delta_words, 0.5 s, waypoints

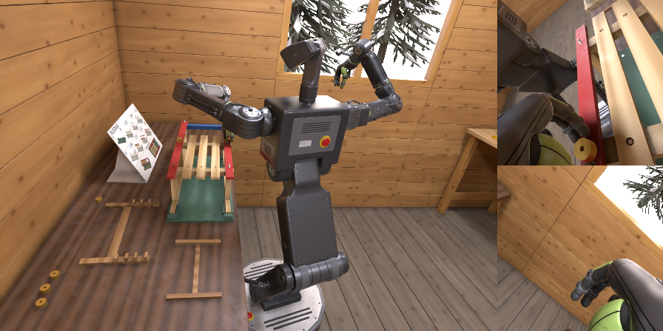R 494 353 1557, 0 100 0, -19 0 98, 34, tips 15 22 125, 24 71 126, 6 72 126, -10 40 66, -22 39 60. L -62 611 1368, 4 100 1, -40 1 92, 30, tips 15 -24 124, 23 -69 126, 6 -69 125, -10 -40 66, -21 -38 59. Base. Camera 831, 4 48 87, 100 -7 0

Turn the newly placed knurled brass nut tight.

R near 1 open 1t500500500i500500500m500500500r500500500l500500499 L left 1 up 1 near 3 ccw 67 close 1t500500500i500500500m500501500l500500500 B500500500
